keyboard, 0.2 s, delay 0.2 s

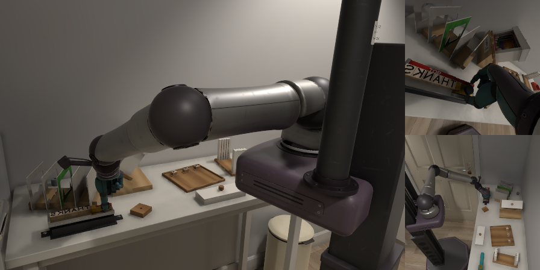R -276 470 815, 0 100 0, -26 0 97, 19, tips 15 23 124, 15 70 126, 6 43 74, -10 40 66, -22 39 59. Base. Camera 533, 1 29 96, 100 -4 0

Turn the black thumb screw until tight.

> x8 thumb 0 5 0 index 0 -7 0
